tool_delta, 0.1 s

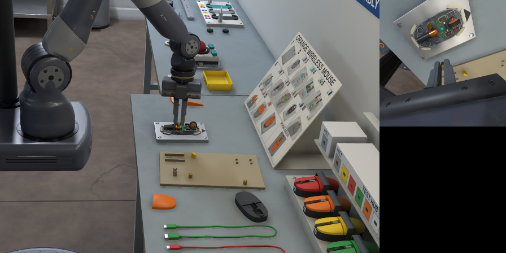R 34 820 1601, 0 99 -13, 100 0 -3, 8. Base. Camera 1697, 4 46 88, 100 -8 0

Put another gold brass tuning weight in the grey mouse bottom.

R545482502499498490492 B500500500
